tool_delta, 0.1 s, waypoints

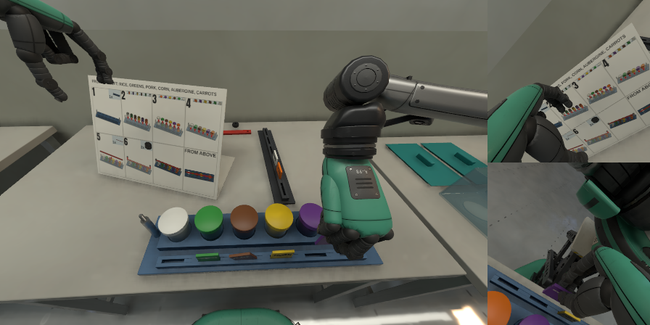R 156 269 109, 0 100 -1, 4 -1 -100, 0, tips 15 37 124, 23 51 125, 7 52 125, -10 43 56, -22 41 51. L -286 102 307, -1 100 0, -23 0 -97, 70, tips 14 -4 124, 23 -89 125, 6 -89 125, -10 -40 66, -21 -39 60. Base. Head -2 34. Camera 412, 0 69 72, 100 -1 0

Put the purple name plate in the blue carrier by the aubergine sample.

R500498549497501501500t503517494i498490496m498492496r500500500l500500500 L500498501500498500501t500501500i501500500m500500500r500500499l500500500 B500500500 E501499
